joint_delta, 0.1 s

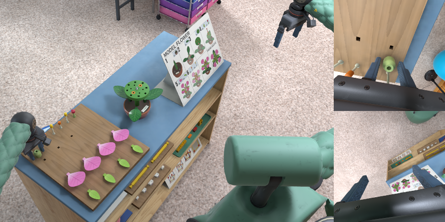R joints 38 102 -13 112 -71 109 -160, 494 -650 429, 0 0 -100, 0 100 0, 110. L joints 92 53 -104 92 91 -78 58, 834 367 42, 0 0 -100, -32 95 0, 42. Torso joints 616. Camera -77 450 1293, 48 -42 -77, -60 -80 5

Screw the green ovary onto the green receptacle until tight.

L497500500499498503500500
